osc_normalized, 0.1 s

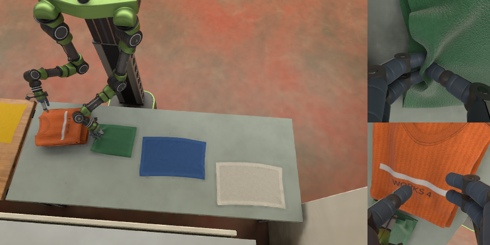R 427 -352 1042, 26 0 -97, -84 -49 -22, 40, tips 0 -29 145, 12 28 146, -12 28 146. L 520 -36 832, 20 7 -98, 0 100 7, 0, tips 0 5 141, 12 -10 145, -12 -10 145. Base. Camera 1124 628 2599, -40 -3 -91, -10 99 2

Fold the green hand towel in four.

[0.000, 0.000, 0.000, 0.000, 0.000, 0.000, 0.37, 0.000, 0.000, 0.000, 0.000, 0.000, 0.000, 0.000, 0.000, 0.000, 0.000, 0.000, 0.000, 0.000, 0.000, 0.000, 1.00, 0.000, 0.000, 0.000, 0.000, 0.000, 0.000, 0.000, 0.000, 0.000, 0.000, 0.000, 0.000]
